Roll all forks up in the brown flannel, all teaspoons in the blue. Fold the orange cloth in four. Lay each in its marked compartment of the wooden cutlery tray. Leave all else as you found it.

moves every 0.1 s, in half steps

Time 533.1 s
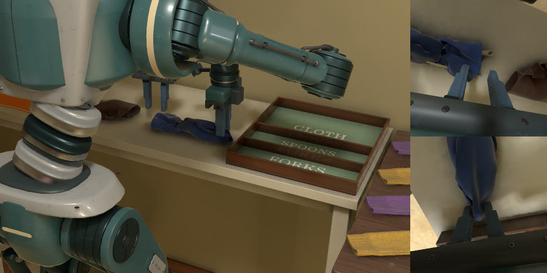C528 R512672587499600500544500590021e559610528 L471667610500600500406500535032e399598625

R500500500500500500497
hold
R500500500500500500497
hold
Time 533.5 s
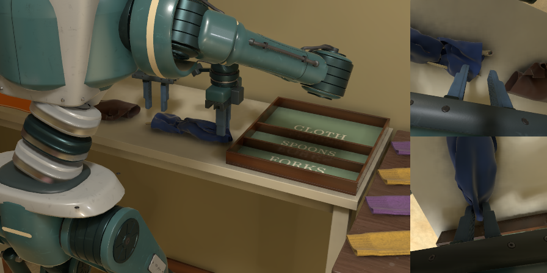C528 R512672587499600500544500590015e559610528 L471667610500600500406500535032e399598625

R500500500500500500497
hold
R500500500500500500497
hold
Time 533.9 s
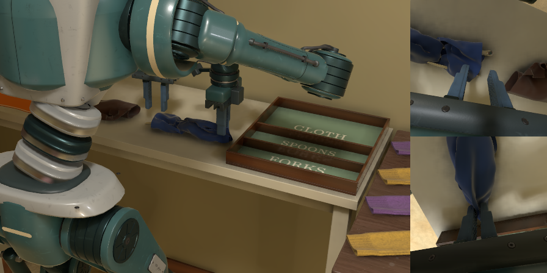C528 R512672587499600501544500590008e559610528 L471667610500600500406500535032e399598625

R500500500500500500497
hold
hold
hold
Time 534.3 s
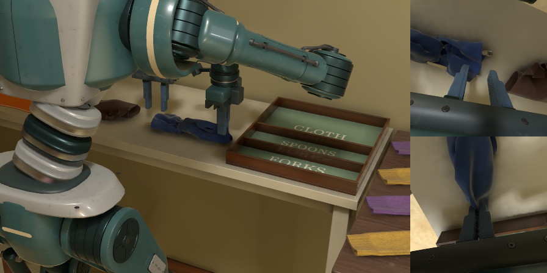C528 R512672587499600501544500590004e559610528 L471667610500600500406500535032e399598625

hold
R500496500500500500507
R499492502
R499486502
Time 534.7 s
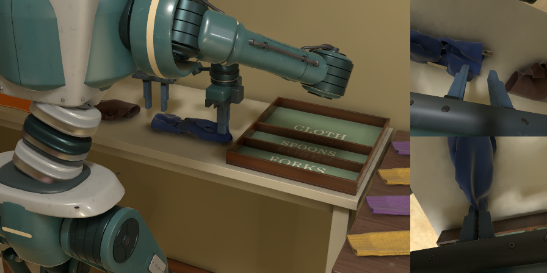C528 R513671587500600501544500590004e559610528 L471667610500600500406500535032e399598625

R497482503
R498480504
R498478504e503486510
R498478506
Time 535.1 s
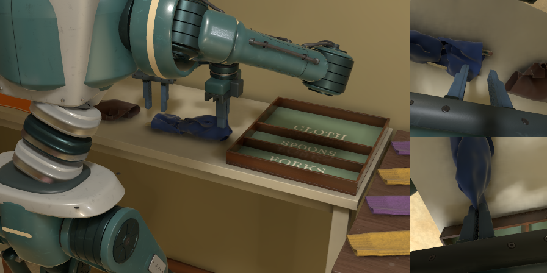C528 R512667588500600501544500590004e560608529 L471667610500600500406500535032e399598625

R498480506
R499482508
R501482509
R499482513
